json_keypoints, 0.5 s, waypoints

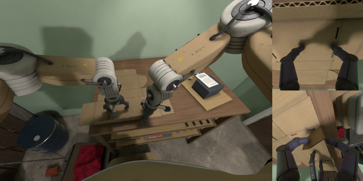R 339 -94 40, 19 11 -98, -90 41 -13, 45, tips 0 -31 131, 0 31 131. L 401 49 18, 14 -1 -99, 0 100 -1, 76, tips 0 47 146, 0 -46 146. Base. Head -9 50. Camera 93 -12 541, 63 -9 -77, -15 -99 0
{"right": {"points": [316.8, -107.4, 157.6, 368.7, -107.7, 44.6, 310.1, -81.0, 36.3], "thumb": [0.0, -30.8, 130.5], "index": [0.0, 30.6, 130.8]}, "left": {"points": [383.7, 50.0, 137.1, 400.8, 96.7, 17.8, 400.4, 0.7, 18.8], "thumb": [0.0, 46.7, 145.8], "index": [0.0, -45.9, 146.4]}, "base": [0.0, 0.0, 0.000], "head": [-0.149, 0.881]}

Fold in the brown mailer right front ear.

{"right": {"points": [320.2, -107.9, 156.7, 348.0, -91.6, 40.7, 328.2, -90.0, 37.9], "thumb": [0.0, -8.3, 120.2], "index": [0.0, -1.9, 113.1]}, "left": {"points": [383.0, 49.4, 126.0, 400.0, 98.3, 7.2, 399.4, 0.3, 7.2], "thumb": [0.0, 44.6, 146.7], "index": [0.0, -49.8, 147.5]}, "head": [-0.146, 0.880]}
